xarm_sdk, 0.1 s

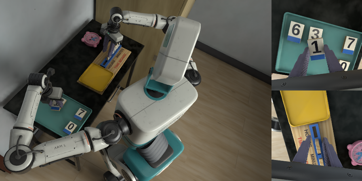R 501 -73 109, -2 14 -99, 100 10 -1, 34. L 373 321 63, 1 -17 -99, -67 -73 12, 41. Base. Camera -150 453 1072, 31 -45 -84, -61 -77 19
right.set_servo_cartesian([501.5, -73.5, 109.2, -179.6, -8.0, 95.6])
right.set_gripper_position(225)
left.set_servo_cartesian([372.9, 320.8, 63.1, 173.2, -6.7, -41.6])
left.set_gripper_position(272)
base.move(0.0, 0.0, 0.0)

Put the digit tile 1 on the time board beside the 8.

right.set_servo_cartesian([489.8, -48.4, 122.3, -175.2, -14.8, 76.1])
left.set_servo_cartesian([390.5, 268.1, 81.0, 169.1, -15.0, -52.3])
left.set_gripper_position(206)
base.move(-0.1, -0.1, 0.0)
